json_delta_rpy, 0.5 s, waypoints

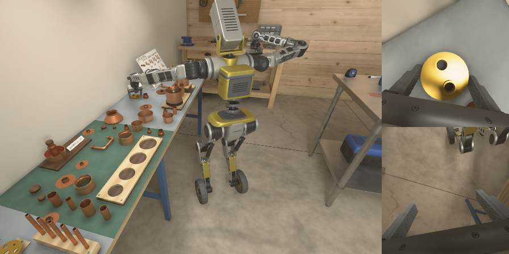R 262 -308 278, 0 0 -100, 0 100 0, 110. L 581 579 17, 41 10 -91, 24 -97 0, 85. Base. Camera -1003 526 720, 79 -22 -57, -28 -96 -2

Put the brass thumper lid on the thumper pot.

{"left": {"position": {"x": -11.0, "y": -51.2, "z": 64.1}, "rotation": {"roll": 0.1, "pitch": 0.1, "yaw": -10.7}, "grip": 0.64}, "base": {"forward": -0.2, "left": 0.0, "turn_left": 0.0}}
